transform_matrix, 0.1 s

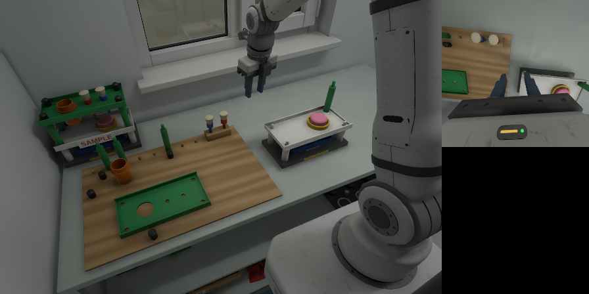R 575 19 218, 10 1 -99, 19 -98 1, 38. Base. Camera -70 375 674, 68 -25 -69, -38 -92 -5
matrix: 0.976 0.192 0.102 0.575 0.192 -0.981 0.015 0.019 0.103 0.005 -0.995 0.218; gripper: 0.038
base: 0.000 0.000 0.000

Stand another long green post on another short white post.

matrix: 0.964 0.235 0.124 0.586 0.233 -0.972 0.028 0.074 0.127 0.002 -0.992 0.211
